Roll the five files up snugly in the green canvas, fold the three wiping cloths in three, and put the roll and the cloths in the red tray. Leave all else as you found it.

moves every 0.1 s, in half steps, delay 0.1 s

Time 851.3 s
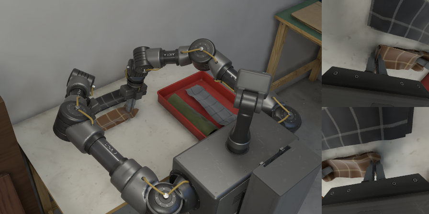C544 R476801558483598487578521559007e547717549 L440799531518598513577478559006e439719462

R502474500500500500500 L503476497
R502470500 L502474498
R502468498 L500472498
R502470498 L500472498
R502468498 L500472498
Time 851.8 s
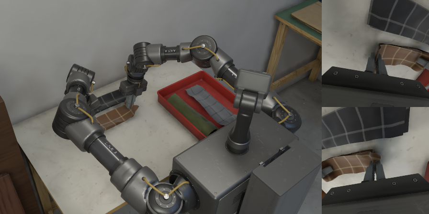C544 R476794558483598487578521559006e548713549 L441793531518598514577478559006e440716461

R502470498 L502474498
R502474498 L502476498
R502482498 L500482498
R500486500 L500488498
R500492500 L500492500
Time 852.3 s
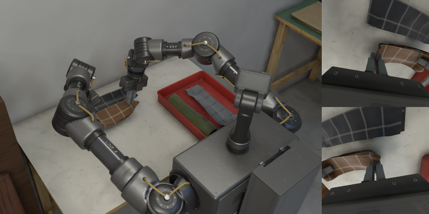C544 R477788558483598487578521559006e549709548 L441788530518597514577478559006e440712460

hold
hold
hold
R503492495500502498500 L498494498500502500500
R507484489500506498500 L499486496500506500500
R509474479500510500500 L498474491500510500500
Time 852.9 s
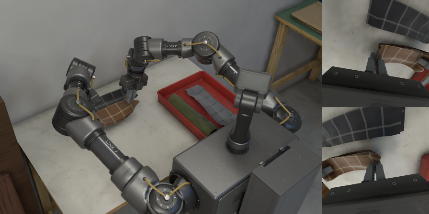C544 R477787558483598488578521559006e549708548 L441787530518598513578478559006e441711460

R514468474500514500500 L498466489500514500500
R518462465500518500500 L496462489500520500500
R518462457500522500500 L497462487500524500500
R519468453500526500500 L499470485500526500500
R518476449500528500500 L499478487500526500500
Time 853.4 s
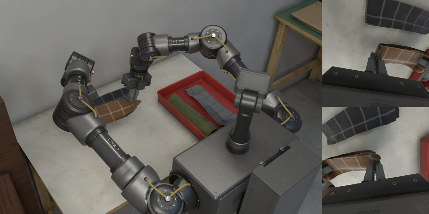C544 R480779550482598490585521548006e555702550 L440779528519597511585478547006e443705460

R518484449498528500500 L501484488500526500500
R516488448498526500500 L500486490500528500500
R515488450498526500500e507486497 L503488488498528500500
R514488448500526500500 L502488490498526500500
R514490448500526498500 L504490491500526500500
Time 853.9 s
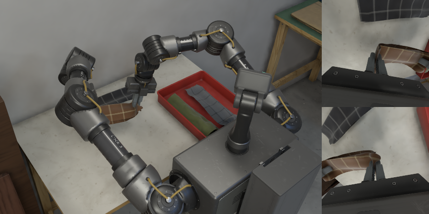C544 R484774537480598494594521526006e559699552 L440774525522597506594478526006e446701461

R512492447500528498500 L504492491500528500500
R509494449498528500500e491484486 L506494491500528500500
R509494449498526500500e492476480 L506494493500526500500
R510496455500524500500e490478479 L508496494500524500500
R507498461500520500500 L506498493500520500500
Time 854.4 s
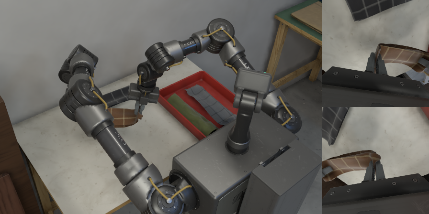C544 R487772525479598499598521503006e558695548 L441772523522597500597478503006e449698462

R504500472500514500500 L505498495500516500500
R502500482498510500500 L503500497500510500500
R502500490
L502500500
hold
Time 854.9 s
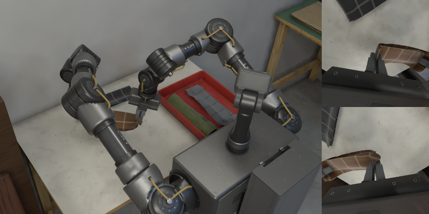C544 R488772518479598502597521491006e556694546 L442772522522597498597478491006e451697463

hold
hold
B500500498
B500500490
B500500479
R502500502500502500500 L502500502500502500500 B500500468
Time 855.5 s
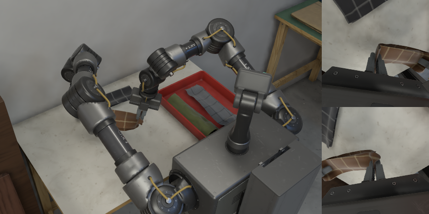C544 R490772519479598502597521489006e557694546 L444772524523597498597477490006e451697464

L503498503 B500500457
B500500447
R504498501 L504498501 B500500439
B500500433
B500500428
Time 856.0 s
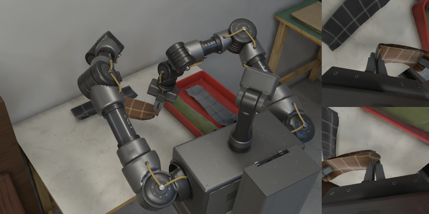C544 R508772533480598506593521471006e577694547 L464772546522597493593477471006e459697484

B500500422
B500500419
L502500500 B500500419
R502500500500500500506 B500500420
B500500423
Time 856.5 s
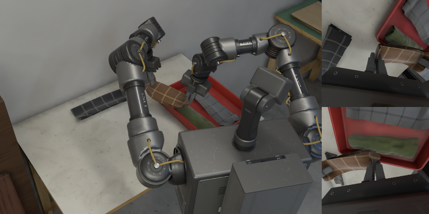C544 R538772545482598511583521448006e611694540 L499772570519597488583477448006e480697513

R498500498 B500500425
B500500431
B500500438
B500500446
L496498499 B500500456
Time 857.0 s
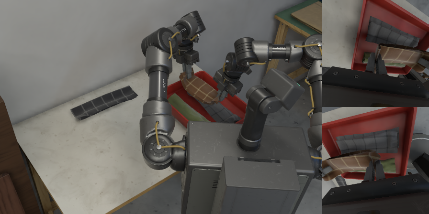C544 R573772550486598515565521427006e639694526 L542772584515597483565477427006e506697534

R498500500500500498500 B500500466
B500500476
R496500501 L498500500 B500500488
L496500499
hold
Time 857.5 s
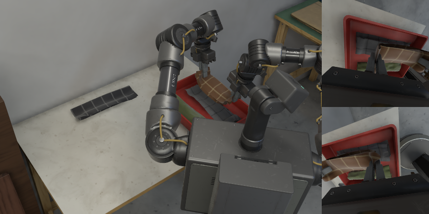C544 R584772549488598517558521421006e649694517 L557772586513597482558478421006e518697540

hold
R500498498
hold
hold
hold
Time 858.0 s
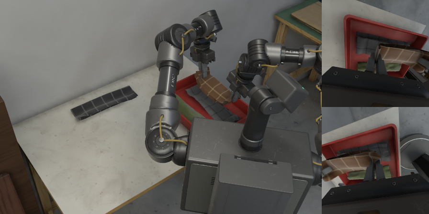C544 R584772549488598517558521421006e649693517 L556772586513597482558477422006e517696540

R497504497 L497504497
R495510497 L493508496
R489516493 L489516493
R487522493 L485522493
R485528493500498500500 L483530492500498500500
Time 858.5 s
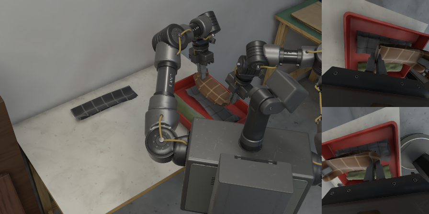C544 R582774548488598517558521421006e648694518 L554774585513597482558478422006e515697541

R487534495 L485534495
R489536495 L487536495
R493538496 L491536496
R495538497 L495538497
R498540498 L496538499
